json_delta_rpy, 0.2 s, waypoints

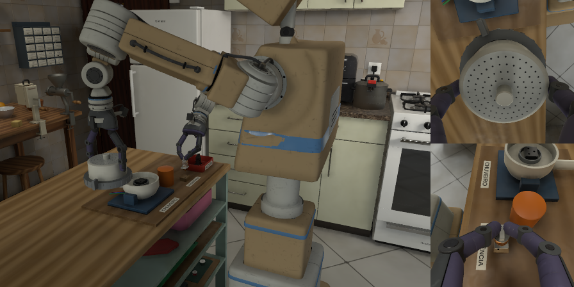R 391 -100 104, 0 74 -67, 100 0 0, 0, tips 0 -9 145, 0 8 146. L 429 264 207, 0 0 -100, -99 10 0, 94, tips 0 58 146, 0 -53 147. Base. Camera -201 970 562, 38 -87 -32, -92 -40 0

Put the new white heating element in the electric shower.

{"right": {"position": {"x": 14.5, "y": 47.1, "z": 57.0}, "rotation": {"roll": 0.2, "pitch": 0.0, "yaw": -0.1}, "thumb": {"thumb_x": 0.0, "thumb_y": 13.5, "thumb_z": -6.8}, "index": {"index_x": 0.0, "index_y": -21.0, "index_z": -11.4}}, "left": {"position": {"x": 0.2, "y": 0.4, "z": 0.2}, "rotation": {"roll": -0.1, "pitch": 0.0, "yaw": -0.7}, "grip": 0.63, "thumb": {"thumb_x": 0.0, "thumb_y": -15.1, "thumb_z": 0.4}, "index": {"index_x": 0.0, "index_y": 22.9, "index_z": -1.0}}, "base": {"forward": -0.2, "left": -0.2, "turn_left": 0.0}}
